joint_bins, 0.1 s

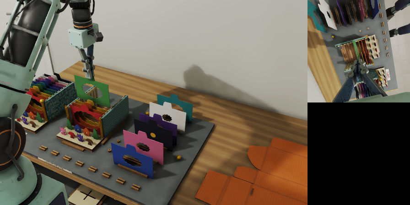R joints 2 42 32 83 -24 62 125, 566 182 1057, 0 0 -100, -100 1 0, 1. Torso joints 446. Base. Camera -228 -503 1620, 73 38 -56, 46 -89 0

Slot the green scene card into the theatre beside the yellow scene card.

127 130 127 129 127 125 128 0 128 128 128 128
